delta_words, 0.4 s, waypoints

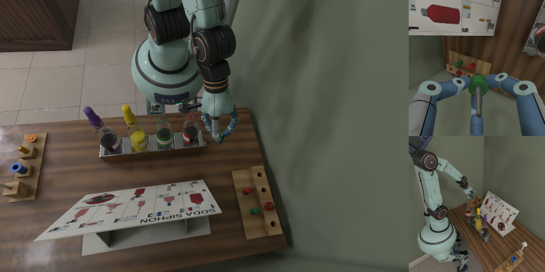R 101 543 279, 20 90 -40, 24 35 91, 23, tips 0 -18 146, 19 12 146, -16 9 146. Base. Camera 811, 9 89 44, 99 -10 0

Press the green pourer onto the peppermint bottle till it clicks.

R left 88 up 30 away 31 tipaway 7 cw 12 tipleft 2 close 14t500514493i482489490m518490490
